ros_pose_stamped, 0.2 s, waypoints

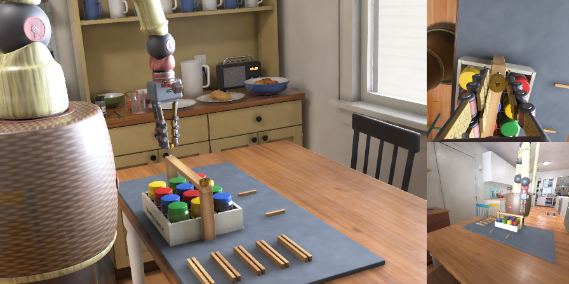R 361 256 214, 0 -1 -100, 92 40 -1, 24. Camera 224 -1235 608, 17 95 -26, 98 -20 -7
pose: {position: {x: 0.3605, y: 0.2565, z: 0.2138}, orientation: {x: 0.550, y: 0.835, z: -0.004, w: 0.000}}
gripper: {position: 0.0243}

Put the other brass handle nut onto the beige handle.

pose: {position: {x: 0.3614, y: 0.2578, z: 0.2002}, orientation: {x: 0.550, y: 0.835, z: -0.002, w: 0.001}}
gripper: {position: 0.0154}
